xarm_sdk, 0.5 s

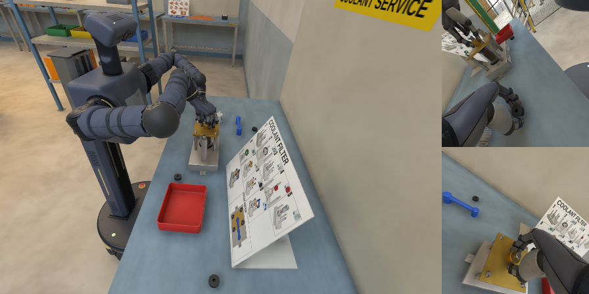R 428 -2 999, 0 0 -100, 100 -5 0, 21, tips 15 30 124, 23 65 125, 6 65 124, -10 40 63, -21 40 57. L 338 231 867, 0 0 -100, -32 95 0, 23, tips 15 -27 124, 24 -65 126, 6 -66 123, -10 -43 56, -22 -42 51. Base. Camera 571 -768 1497, -7 78 -62, 99 14 6
right.set_servo_cartesian([428.0, -1.7, 999.0, -179.9, 0.0, 86.8])
right.set_gripper_position(182)
right.move_thumb(15.0, 29.5, 123.7)
right.move_index(23.3, 64.7, 125.0)
right.move_middle(6.1, 65.4, 124.3)
right.move_ring(-9.5, 40.3, 63.3)
right.move_little(-21.2, 39.5, 57.4)
left.set_servo_cartesian([338.2, 230.7, 867.4, -180.0, -0.3, -161.5])
left.set_gripper_position(201)
left.move_thumb(14.6, -27.5, 124.5)
left.move_index(24.0, -64.7, 125.7)
left.move_middle(5.9, -65.6, 123.5)
left.move_ring(-9.7, -43.0, 55.8)
left.move_little(-21.8, -41.7, 50.9)
base.move(0.0, 0.0, 0.0)

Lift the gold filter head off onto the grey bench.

right.set_servo_cartesian([428.2, -1.9, 999.3, -180.0, 0.0, 86.8])
right.set_gripper_position(49)
right.move_thumb(16.9, 50.6, 116.3)
right.move_index(22.3, 53.7, 122.0)
right.move_middle(5.3, 57.0, 120.9)
right.move_ring(-9.5, 40.2, 58.7)
right.move_little(-20.7, 39.6, 53.9)
left.set_servo_cartesian([338.3, 230.8, 866.3, -180.0, -0.2, -161.4])
left.set_gripper_position(339)
left.move_thumb(14.4, -19.4, 124.5)
left.move_index(24.2, -75.0, 125.8)
left.move_middle(5.9, -74.4, 125.3)
left.move_ring(-9.7, -41.0, 59.8)
left.move_little(-21.8, -39.7, 54.9)
base.move(-0.2, 0.0, 0.0)
